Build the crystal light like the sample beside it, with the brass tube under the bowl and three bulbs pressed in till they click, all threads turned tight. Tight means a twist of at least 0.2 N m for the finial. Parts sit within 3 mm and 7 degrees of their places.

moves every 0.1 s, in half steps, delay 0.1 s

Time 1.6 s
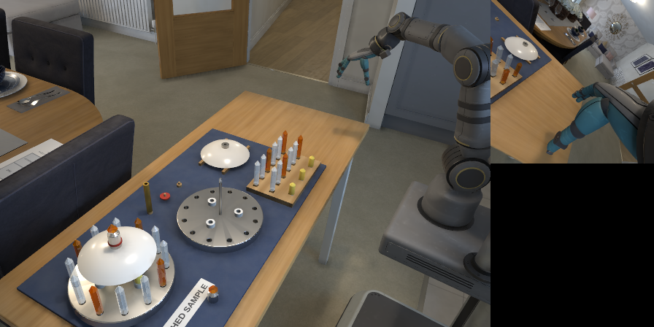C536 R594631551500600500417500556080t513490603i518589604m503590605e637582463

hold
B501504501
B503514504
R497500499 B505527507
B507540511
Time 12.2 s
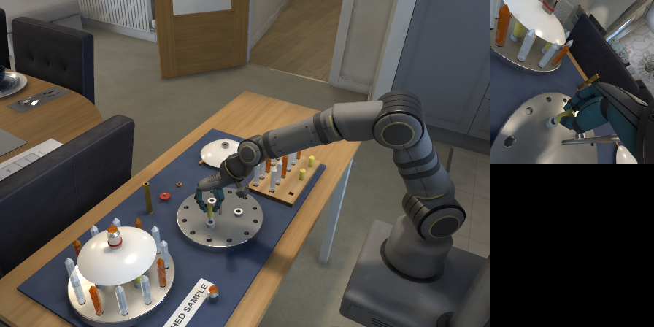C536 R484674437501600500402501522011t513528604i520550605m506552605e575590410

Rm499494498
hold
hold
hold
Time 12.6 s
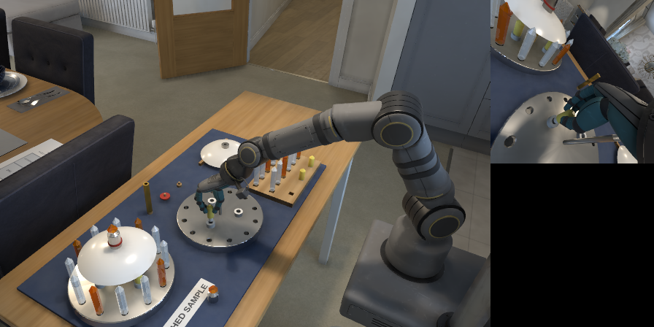C536 R484675437500600500402501522010t514528604i520550605m505552606e574590410

hold
R501498504
hold
Rt499508498m500494497
hold
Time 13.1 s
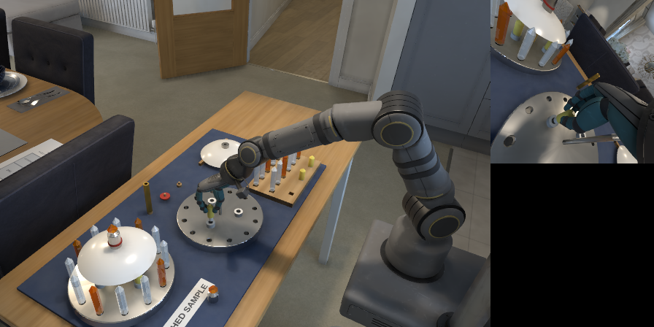C536 R484674437500600500402500522010t514528604i520550605m505552606e574590410

hold
hold
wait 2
R498502501
R498506501
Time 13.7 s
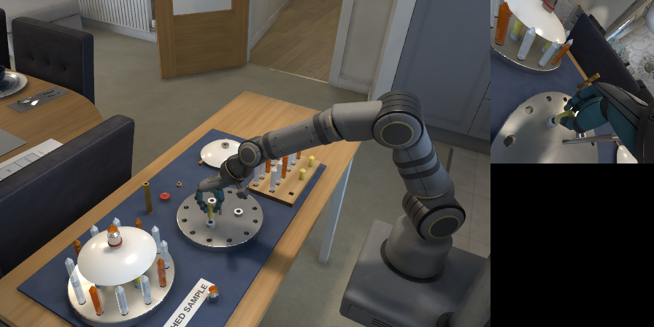C536 R484674437500600500402500522011t513527604i520549605m505552605e575590410

R498510501
R498512501
R500514500
R500514500
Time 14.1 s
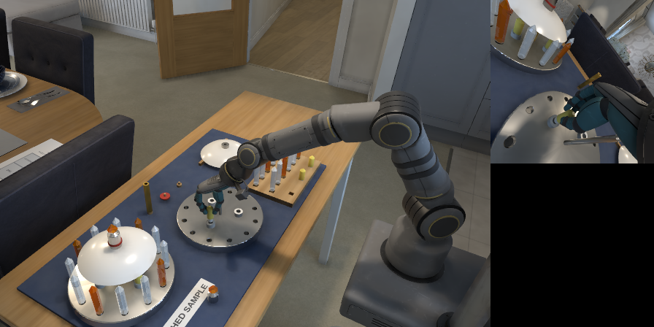C536 R484676437500600500402501522011t513527604i520549605m505552605e574590411

R500514500
R500514500
R503512501
R503508501
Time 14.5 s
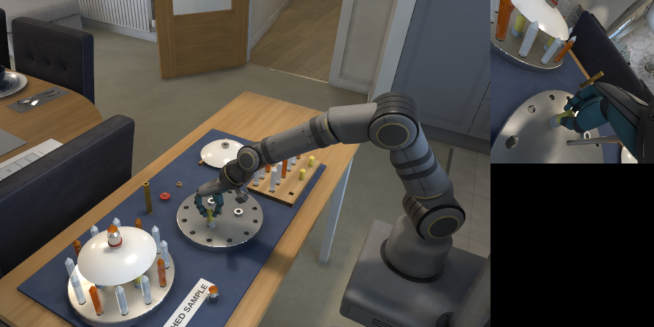C536 R484678437500600500402501522011t513527604i520549605m505552605e573591411

hold
hold
hold
R501506502t499512496i500497499m500493497
R500512500t500520492i499493497m500489495
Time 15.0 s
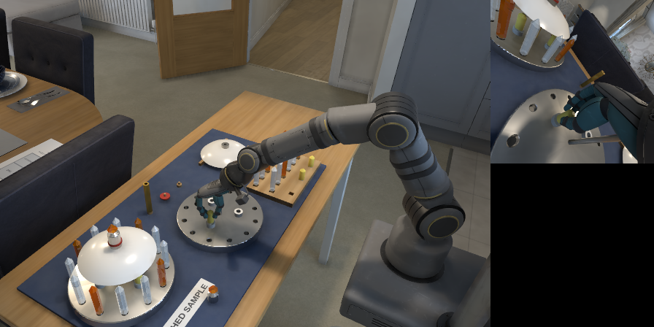C536 R484679437500600500402500522011t513527604i520549605m505552605e573591411

R500518500t502525489i498490496m499487494
R500522500
R500524500m499486494
R503526501
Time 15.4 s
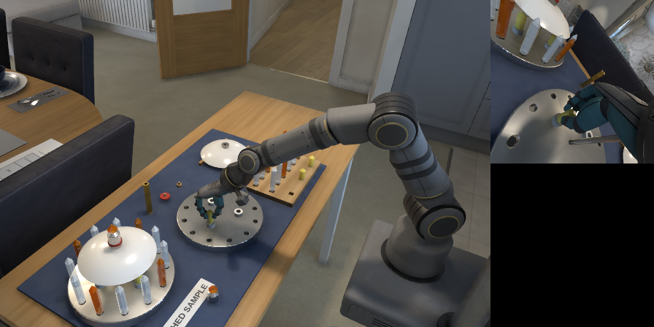C536 R484680437500600500402500522008t513529604i519548604m504552605e572591412

Rt503524489i498490496m501487494
R501522502
R501516502499500498500
R501510502
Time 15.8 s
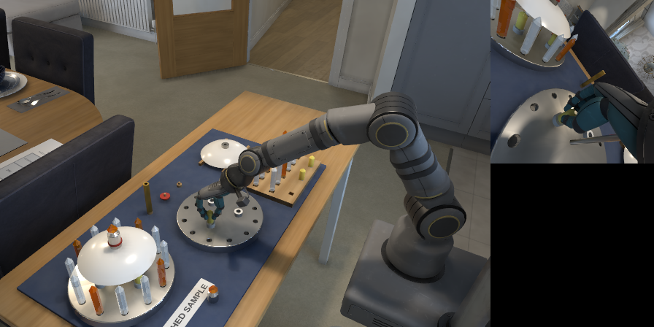C536 R484680437499600500402499522007t514530603i519548604m503552604e572591412

R501506502
R501502502
R501502502
hold
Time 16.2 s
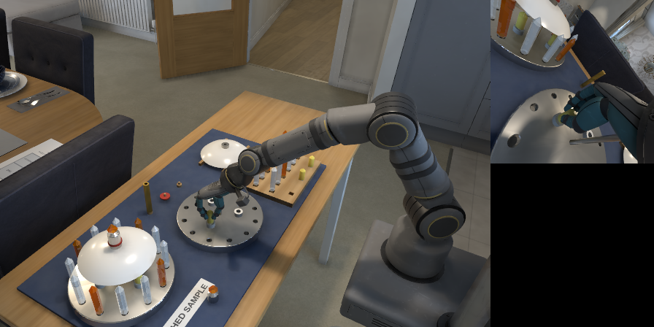C536 R484680437500600500402500522007t514530603i519548604m504552605e572591412

hold
hold
R499500503
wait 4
R501500502
hold
hold
Rt501517493i499493497m501491496
Rt500505498i500498499m500497499
Rt500499500i500501500m500501500
Rt500499500i500501500
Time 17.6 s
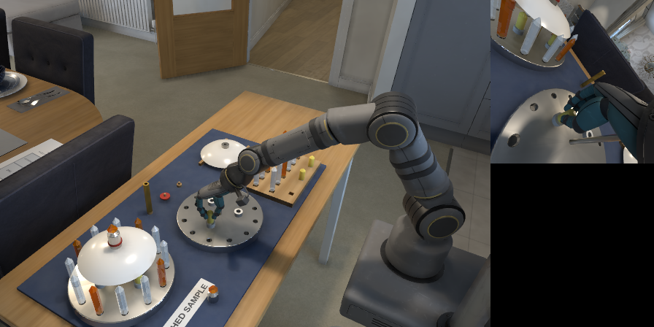C536 R484680437500600500402500522009t514529603i519549604m504553605e573591412

Rt500499500i499502500m500502500
Rt500499500i499502500m500503500
Rt500493500i500507500m500507500
Rt499491500i501508500m501505500
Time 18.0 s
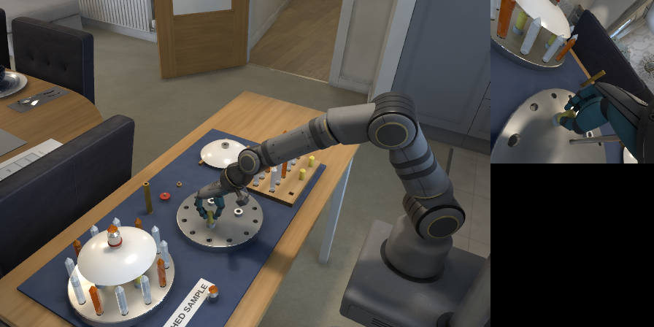C536 R484680437500600500402500522015t514526604i519552605m504555605e573591412

hold
Rt499497501i501503501
R500494500
R501480502m501500500
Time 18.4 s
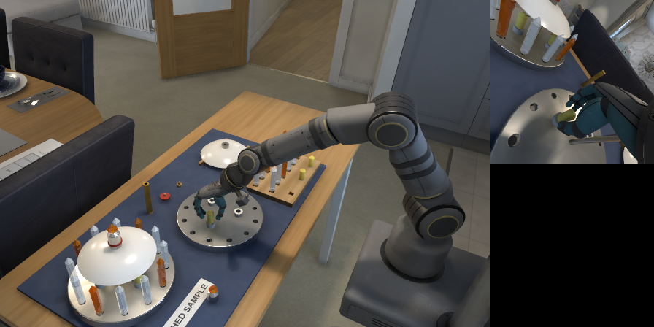C536 R484680437500600500402500522029t513518604i520560605m505560605e573591412

R501456502
R504424505
R510394509
R522374519
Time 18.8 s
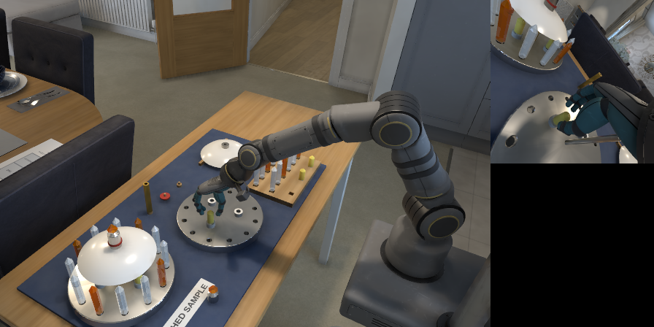C536 R484675437500600500402500522028t513518605i520560606m505560605e575590411

R538370532500502500500
R561386552
R581408567
R598440582500502500500
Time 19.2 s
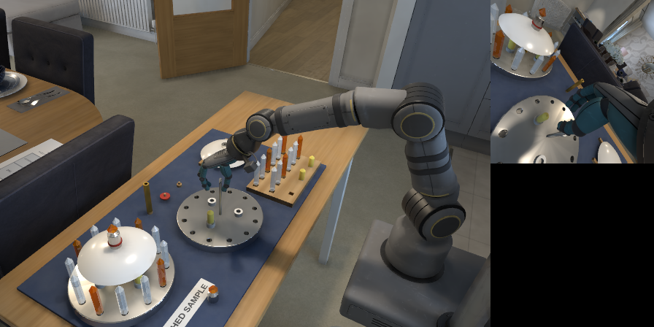C536 R490654442500600500403500522028t513519605i520560606m505560605e588583411

R608466591
R614486596500502500500
R614494597
R616500597499502498500
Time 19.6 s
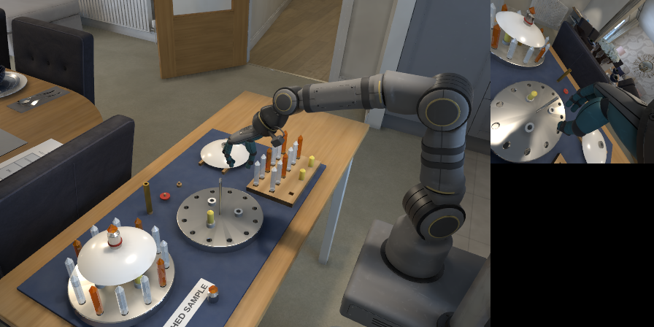C536 R507648456499600500403499523028t513519605i520560606m505560605e600581414

R614502597499502498500
R614508597
R614516596500502500500
R613526594500502500500
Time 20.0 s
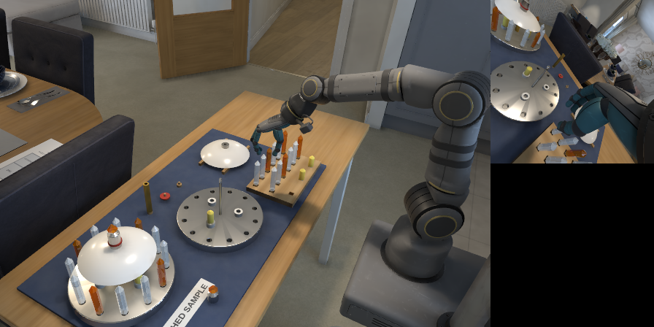C536 R525649471500600500403500524028t513519605i520560606m505560605e606580416

R610540593500504500500
R603558589
R594578582
R578598569
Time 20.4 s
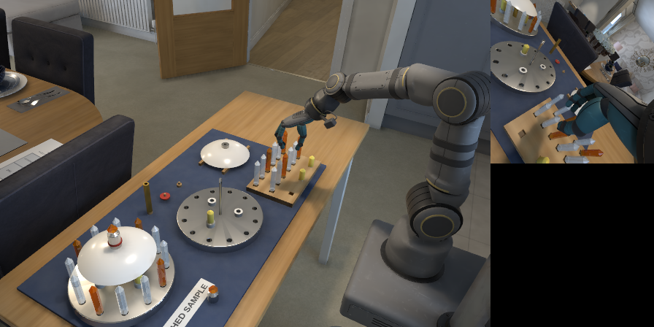C536 R542655485499600499403499526028t513519605i520560606m505560605e603581418

R564616555502502499500e414524544
R542626537e412532549
R526624522
R513604512
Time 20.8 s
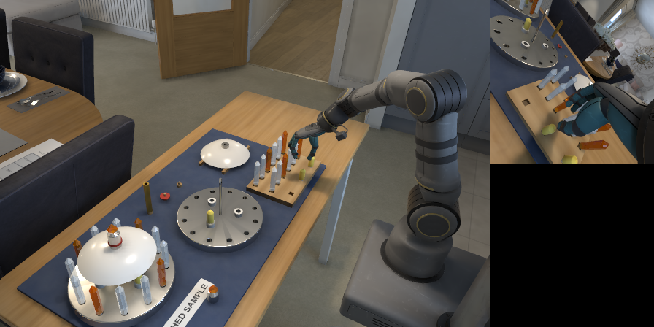C536 R551673493499600499404500526028t513519605i520560606m505560605e590585425

R506578504
R503548501
R500524500
hold
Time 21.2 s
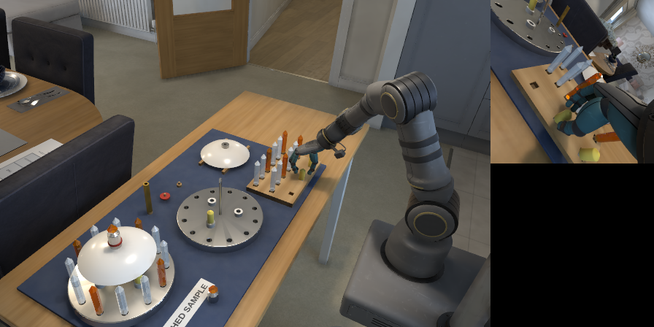C536 R552685493500600500404500527028t513519605i520560606m505560605e584588430

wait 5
R498500501
hold
hold
hold
hold
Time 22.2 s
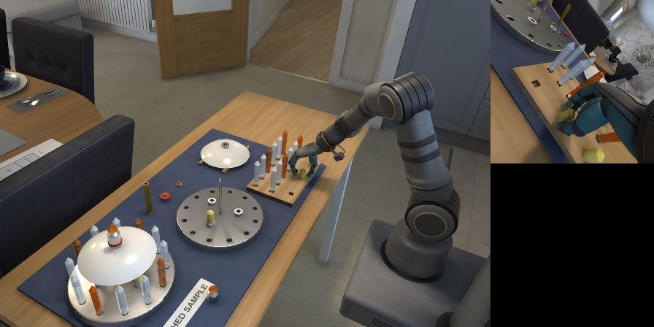C536 R552685493500600500404500527028t513519605i520560606m505560605e584588430

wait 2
Rt500506500i500494500m500496501
hold
Rt500506500i500494500m500495500
Rt500506500i500494500m500494500
Rt500505500i500494500m500494500
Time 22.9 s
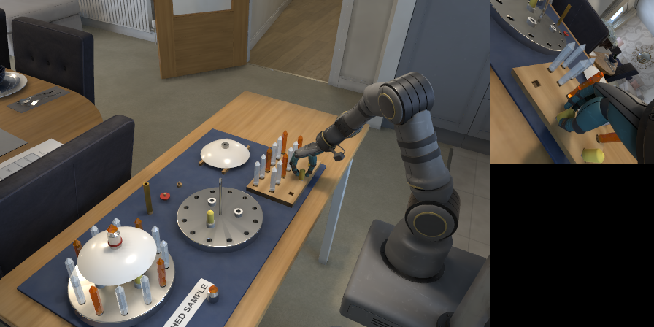C536 R552685493500600500404500527015t513525605i520552606m505554606e584588430

Rt500506500i500493500m500494500
Rt500504499i499498499m500499499
Rt500509497i499497498m500498498
Rt501513495i499496497m500496497
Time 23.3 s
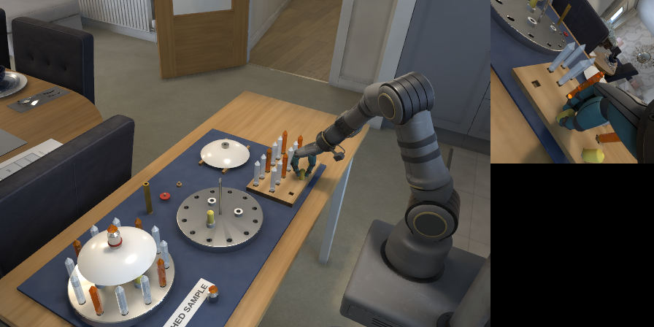C536 R552685493500600500404500527012t513527605i520550606m506552606e584588430

Rt501511496i499495498
R500490500
R500474500m499495498
R497446499
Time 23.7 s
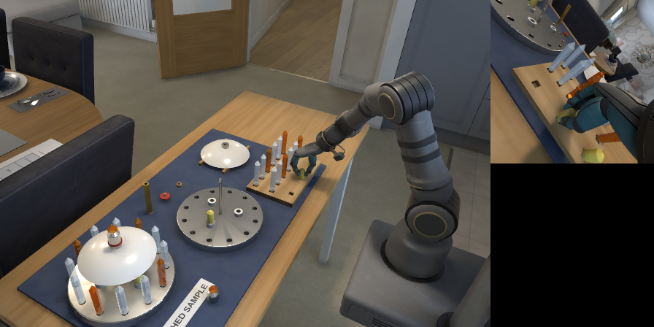C536 R552684493500600500404500527011t513528604i520550605m506552605e585588429

R492416497500498500500
R479390489500496500500
R462378480500496500500
R439380470500494500500
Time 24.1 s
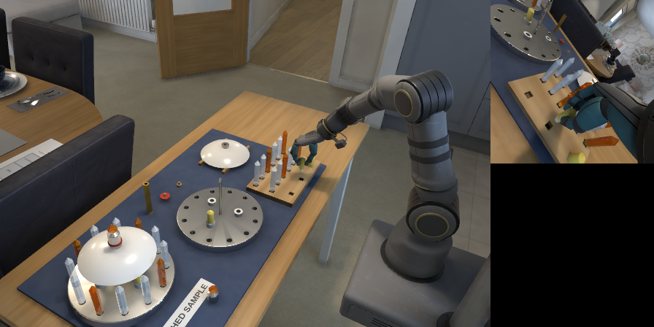C536 R549670492499600500403499525010t513528604i520550605m505552605e593583423

R418394459500494500500
R397414449500494500500
R383434442500494500500
R375454437498492501500
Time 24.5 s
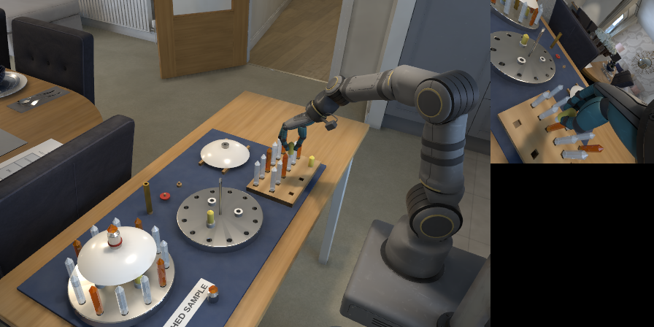C536 R538656486500600500403500522010t513528604i520550605m505552605e598582419

R369472432498492501500
R365486432498492501500
R365498432500492500500e432518483
R365510432
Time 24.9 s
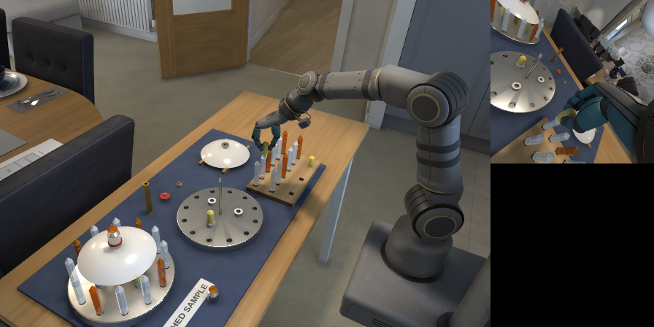C536 R515651475500600500402500518010t513528604i520550605m505552605e591583417

R367522431501494502500
R372540434501494502500
R380558439501492502500
R398580447
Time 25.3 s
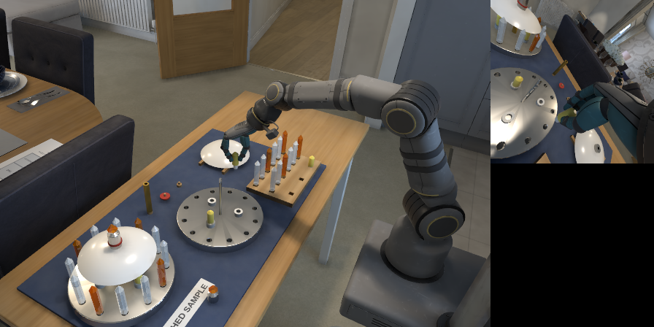C536 R495656465500600500401500514010t513528604i520550605m505552605e578588415

R420600460499494503500
R447602473
R472588487
R487562494500498500500
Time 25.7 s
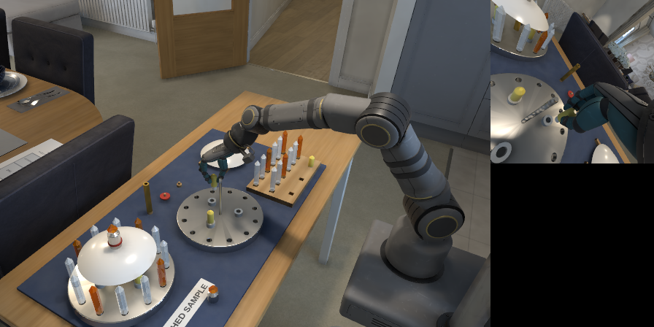C536 R484671459500600500401500512010t513528604i520550605m505552605e569594416

hold
R500516500
hold
hold
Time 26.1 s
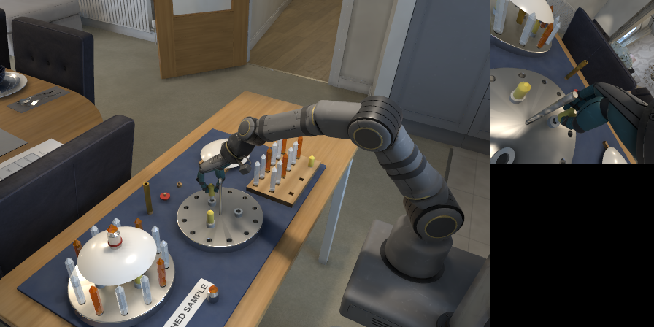C536 R484676459500600500401500511010t513528604i520550605m505552605e567596416

R501500502
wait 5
R501500502
R503504501
R503508501
R502512499
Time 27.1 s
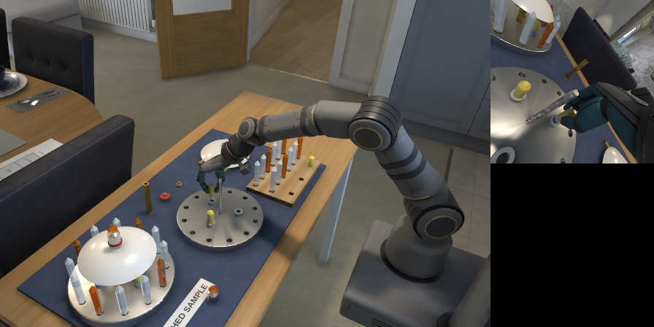C536 R484676459500600500401500511010t513528604i520550605m505552605e567596417

R500512500
R500512500
R501512502
R501514502
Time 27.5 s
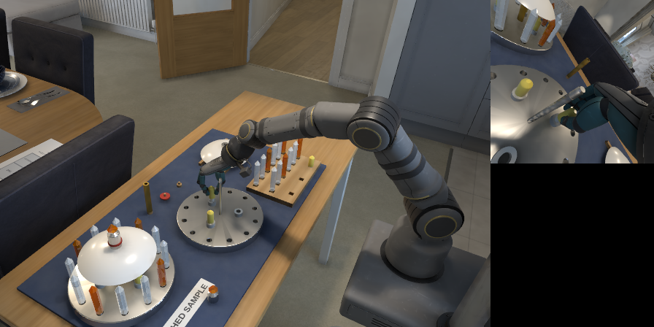C536 R484678459500600500401500511010t513528604i520550605m505552605e566596417

R501500502t500509498i499494498
R500498500
hold
hold
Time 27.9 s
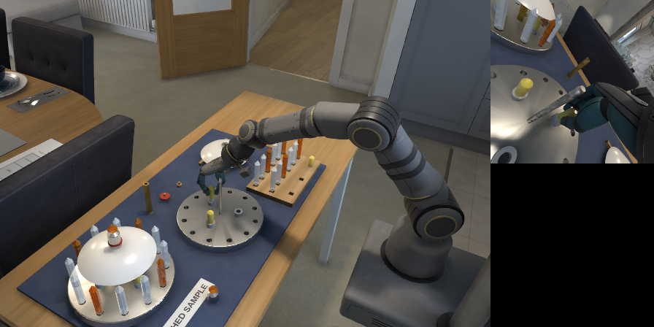C536 R484678459500600500401500511010t513528605i521549605m505552605e567596417

hold
hold
R499494503
R499492503
